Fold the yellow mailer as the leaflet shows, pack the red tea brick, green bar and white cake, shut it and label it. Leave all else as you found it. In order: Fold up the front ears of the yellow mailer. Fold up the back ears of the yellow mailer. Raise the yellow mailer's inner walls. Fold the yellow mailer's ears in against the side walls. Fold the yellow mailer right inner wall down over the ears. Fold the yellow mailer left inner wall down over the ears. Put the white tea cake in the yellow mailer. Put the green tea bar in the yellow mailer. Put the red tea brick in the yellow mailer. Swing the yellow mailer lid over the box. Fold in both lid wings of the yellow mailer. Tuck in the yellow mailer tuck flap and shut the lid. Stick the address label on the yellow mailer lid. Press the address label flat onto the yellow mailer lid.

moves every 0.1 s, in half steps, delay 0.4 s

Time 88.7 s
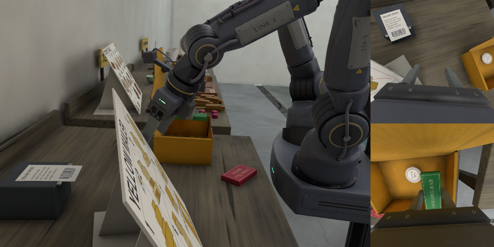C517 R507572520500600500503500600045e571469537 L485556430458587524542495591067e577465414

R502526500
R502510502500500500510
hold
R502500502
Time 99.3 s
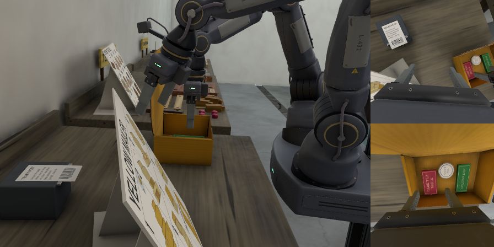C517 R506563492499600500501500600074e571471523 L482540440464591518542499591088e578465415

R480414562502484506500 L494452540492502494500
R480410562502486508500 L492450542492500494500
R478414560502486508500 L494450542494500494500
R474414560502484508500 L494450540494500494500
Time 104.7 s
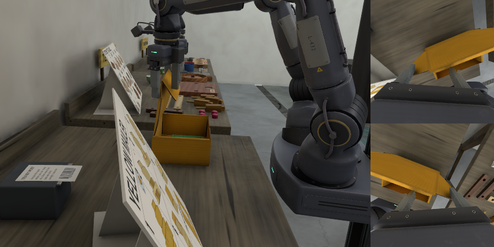C517 R492541532499600491464508593089e569470547 L489541478501600509544492589089e555468433

R514498462484526496500 L516498536514472496500
R512496464478518498500 L514496534520482496500
R514494478472510498500 L514494520530488496500
R516494494464506500500 L516492506536492498500
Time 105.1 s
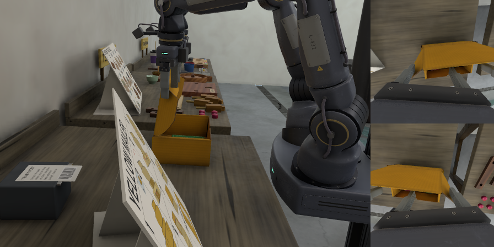C517 R494541528500599488491512599089e571469543 L492541482501599512518488598089e557467434

R520494500460504500500 L520494500540496498500
R524496500460502500500 L524496498540498498500
R528500500462500500500 L528500498538500498500
R534506500464498502500 L534506498534502498500
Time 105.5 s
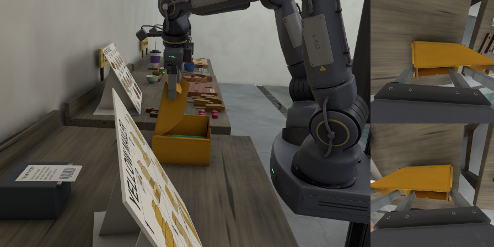C517 R496540523499596472503528596089e573468546 L495540487502596528505472596089e559467432

R538516498472498502500 L538516498528502500500
R540524498482498500500 L540522498520500500500
R538530496490498500500 L538530500
R534534496 L534534502
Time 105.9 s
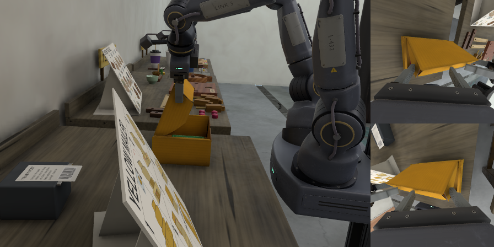C517 R501540524498585448504553585089e577468555 L499540486502585552503448585089e565466423

R530536496500498500500 L532536502500502500500
R526534496504498500500 L526534502496502500500
R518524496 L518524502
R512512496 L512514502
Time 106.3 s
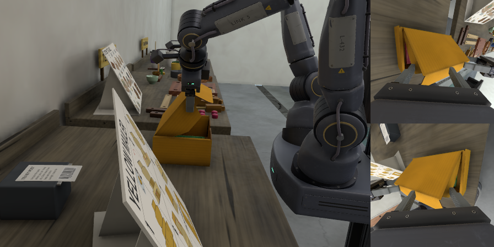C517 R509545524497579439504562579088e581467560 L507545485502579561502438579089e570466418

hold
hold
hold
R494506504510500500500 L514492490492502506500
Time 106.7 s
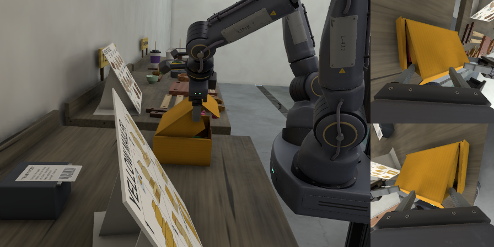C517 R513551523497580440504560580088e583467561 L511551485502580560502440580089e570465418

R486512512520500500500 L526484478482502512500
R482516516524500500500 L536484474478502514500
R478518518522500500500 L536492476476500516500
R484514512516500500500 L542504482474498518500
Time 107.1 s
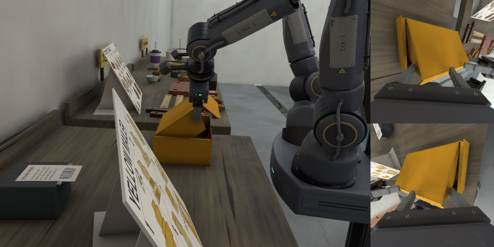C517 R513552523498580441504559580088e583467561 L511551485502581559502441581088e570465418

R494506506 L546514486474498520500
L546524490476498520500
L538530494480496516500
L518534496486498510500
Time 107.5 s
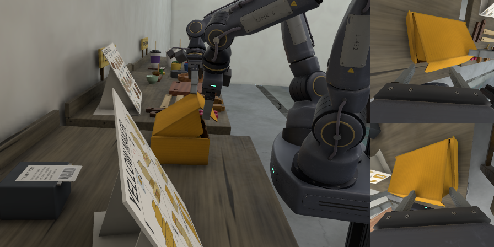C517 R509554526498588453504547588088e580467558 L519549480493589545508455589088e581464415

L498534498494500506500
L484534500498500502500
L476528502
L470522502
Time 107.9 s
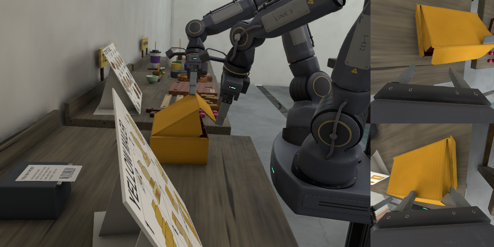C517 R509555526498589455504545589088e580467557 L527555478480593530511472595088e589465411

R504502502 L472520500
R512512500508500500500 L486524500
R522524500516500500500 L502530500
R524526498520500500500 L512530498
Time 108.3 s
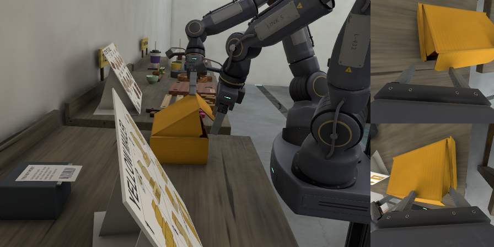C517 R508555526498589455504545589088e579467557 L523562478479593529511473596088e583464415

R522526498520500498500 L512526498
R518526500520498498500 L512518500
R516526502518498500500 L514510498
R514530502514500500500 L520498490
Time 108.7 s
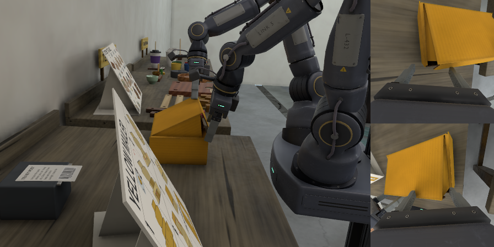C517 R511558527498592461505539592088e580466556 L521567478479593529511473596088e577464417

R512534502512500500500 L526486484
R510536502510500500500e484502478 L528480480
R508534502508500500500 L528480480
R506536502508500500500 L526480482
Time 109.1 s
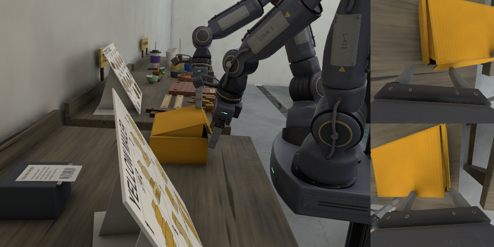C517 R514564527499596474505526596088e581466552 L523571477479593529511473596088e576464418

R506544502506500498500 L522484484
R504528502 L516488488
R504524502 L508494494
hold
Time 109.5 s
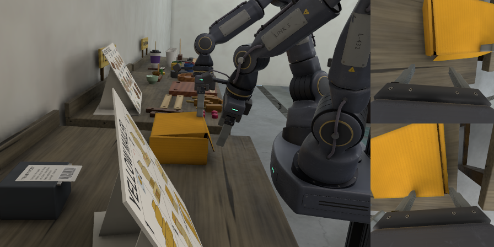C517 R516570527499598481505519598088e579465548 L529567473478593529511473596088e584464414

hold
hold
hold
hold
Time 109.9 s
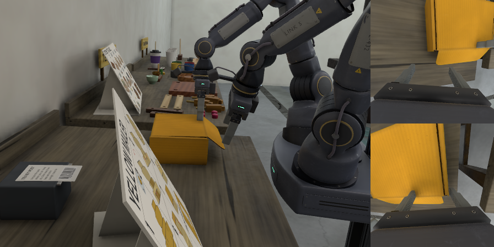C517 R516573527499598479505521598088e577466548 L531565471478593529511473596088e590465411

hold
L498500500
hold
hold
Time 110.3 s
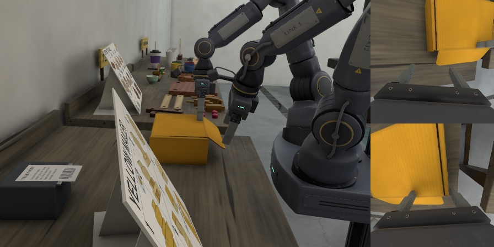C517 R516573527499598479505522598088e577466549 L531565471479593529511473596088e590465411

hold
R494504508510494498500
R484488512512488500500
R476468514512488500500
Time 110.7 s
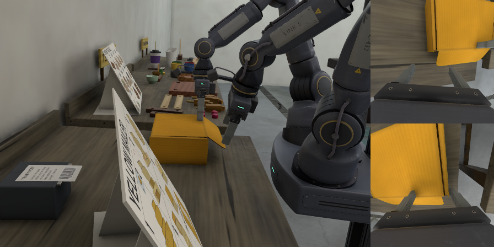C517 R516573527499598479505522598088e577466549 L531565471479593529511473596088e590465411

R480452506510492500500
R478446502508496502500
R476444500508500502500
R474450498506500500500
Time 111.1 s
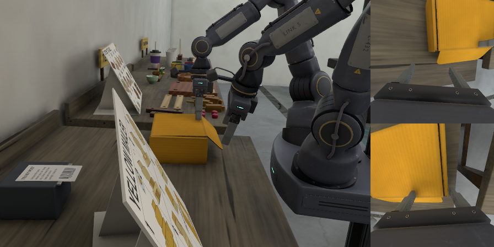C517 R514571528500598482500518598088e576467548 L531565471479593529511473596088e590465411

R474458496506500500500
R482474498
R492488500
R500496500
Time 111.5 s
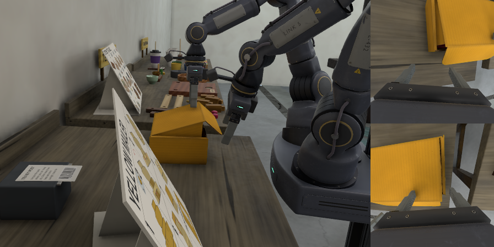C517 R509560529500599488498512599088e577466546 L531565471479593529511473596088e590465411

hold
R502498500
hold
R498500496502500500500 L504504504500498500500
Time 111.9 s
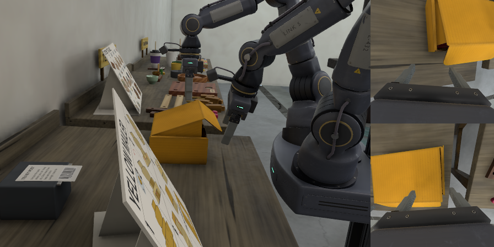C517 R505555529501599490498510599088e576466545 L531565471479593529511473596088e590465411

R478504474504500500500 L510526522504492498500
R456506448508500500500 L516550538506486496500
R444510436510500500500 L508552530504490496500
R446510434510500502500 L498538516502496498500
R452512440508500502500 L490510504
R460516450506500502500 L490486500
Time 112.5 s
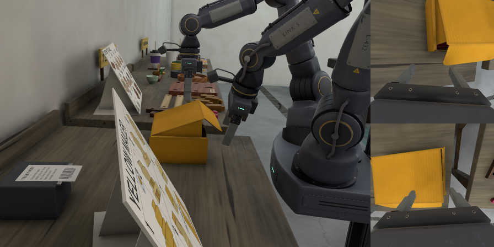C517 R503555526501600491498509600088e574467543 L532567473478593529509472596088e588464412

R474526466504500500500 L490470500
R488530484502500500500 L492464500
R496522496 L492462500
L494468500
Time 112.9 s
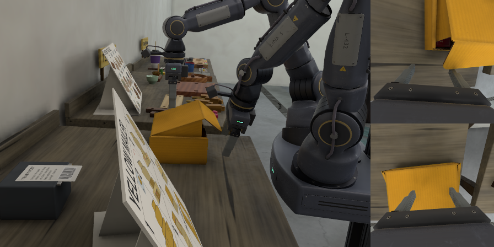C517 R491558513500600498498502600088e564474531 L531575477479593530504470595088e577464418

L496478502
L498488502
hold
hold
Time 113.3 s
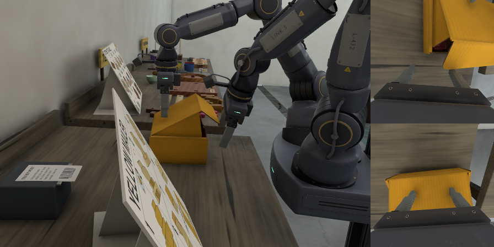C517 R487563508501600500498500600088e559478527 L529568477479593530504470595088e582464415

hold
R502502502500500500500 L504478504
R502504502 L506458510
R502506502 L502466520498498504500
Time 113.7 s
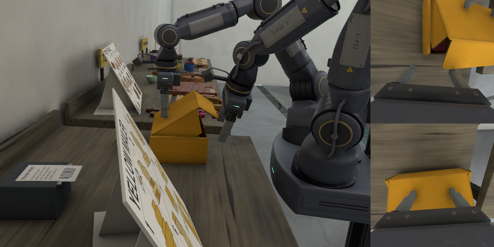C517 R487563508500600500498500600088e559478527 L528565477479593530504470595088e584464414

R502510502 L494488528496496506500
L484510524496498506500
L478520514
L474524506500498502500
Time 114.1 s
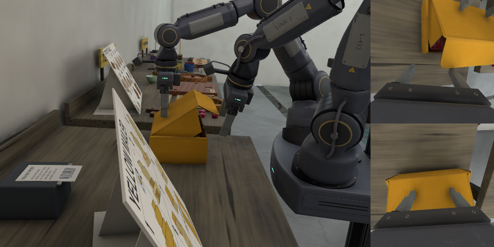C517 R487563508500600501497499600088e559478527 L529560478479593529504471596087e587464413

L476524500
L476520500
L474516498
L472514498
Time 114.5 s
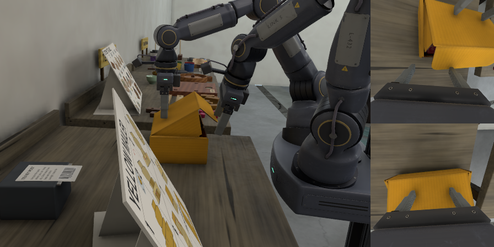C517 R487564509501600501497499600088e558479526 L525563482476593527504473596088e581464416

L474510500
L484504500
L494500500
R502500500500498500500
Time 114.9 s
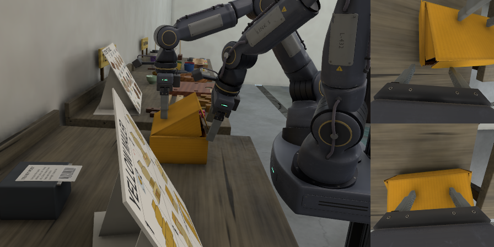C517 R487564508500600501498499600088e558479526 L520567481476593527503473596088e575464419

hold
hold
R506504502 L504508500
R508508502e504500494 L508518500500500500500
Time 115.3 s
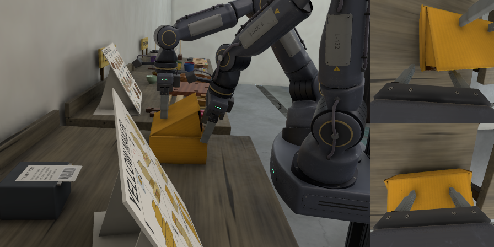C517 R487564508500600500497500600088e558479527 L517568481476593527503473596088e572464420

R510512502500502500500 L510518502
R508512502 L512512502
R508512502 L512504500
R508514502 L510496500
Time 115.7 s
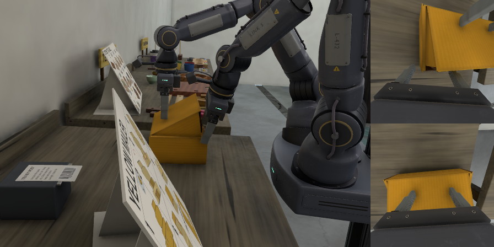C517 R487565508500600500497500600088e558478527 L517570481476593527503473596088e571464421

R506512502 L508476504500500498500
R506510502 L502460506498500494500
R506508502 L486464510496500486500
R506510502 L470480514494498478500
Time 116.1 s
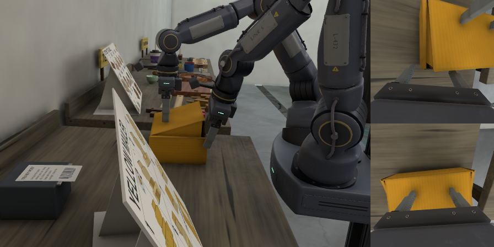C517 R488567509500600500498500600088e559478526 L519572481476593527504473596088e570465421

R504510500 L460496516492498472500
R504508500 L462502516494500472500
L474502510496500480500
L486500506
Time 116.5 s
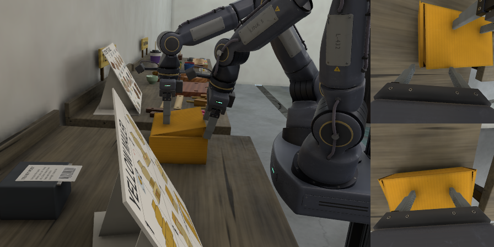C517 R489569509500600500498500600088e559478526 L518566483483595525502475597088e572464420

L496500502
hold
hold
hold
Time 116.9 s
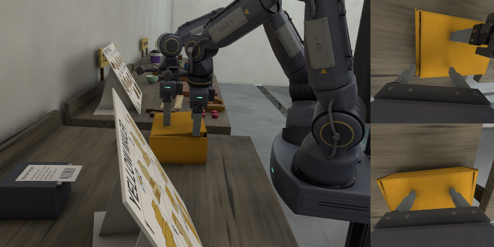C517 R489570509501600500498500600088e559479526 L510566485499598521497479598088e559467426

hold
hold
L504498500
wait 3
R504504500 L502512490498500500500
R504504502 L504524480496502500500
